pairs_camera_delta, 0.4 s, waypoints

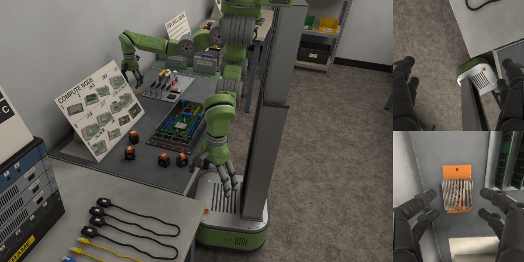R -359 -262 1721, -4 82 58, 94 23 -27, 64, tips 18 -40 146, 18 40 147, -18 40 146, -18 -40 146. L 50 149 977, -4 81 58, -73 -42 54, 126, tips 18 74 147, 18 -74 147, -18 -74 147, -18 74 147. Base. Camera 863, 4 -81 -58

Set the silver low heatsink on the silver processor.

R: position x=-3 y=+33 z=+21 rotation rx=+0.3 ry=-0.5 rz=-0.1 grip=+1 thumb thumb_x=+0 thumb_y=+0 thumb_z=+0 index index_x=+0 index_y=+0 index_z=+0 middle middle_x=+0 middle_y=+0 middle_z=+0 ring ring_x=+0 ring_y=+0 ring_z=+0 | L: position x=+0 y=+0 z=+0 | base forward=+0 left=+0 turn_left=+0.0
